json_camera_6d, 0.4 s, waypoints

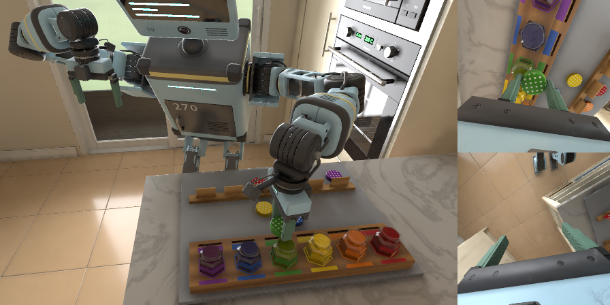R -381 -153 825, 0 82 58, 98 12 -16, 110. L 116 159 614, -1 81 58, -21 -57 79, 48. Base. Camera 608, 0 -82 -58
{"right": {"position": [-0.381, -0.153, 0.825], "rotation": [0.195, -0.566, 0.801, 0.981, 0.115, -0.157], "gripper": 0.110}, "left": {"position": [0.116, 0.159, 0.614], "rotation": [-0.977, 0.118, -0.176, -0.212, -0.571, 0.793], "gripper": 0.048}, "base": [0.000, 0.000, 0.000]}

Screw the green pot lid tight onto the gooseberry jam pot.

{"right": {"position": [-0.381, -0.153, 0.825], "rotation": [0.195, -0.566, 0.801, 0.981, 0.115, -0.158], "gripper": 0.110}, "left": {"position": [0.125, 0.177, 0.597], "rotation": [-0.958, 0.162, -0.238, -0.288, -0.550, 0.784], "gripper": 0.038}, "base": [0.000, 0.000, 0.000]}
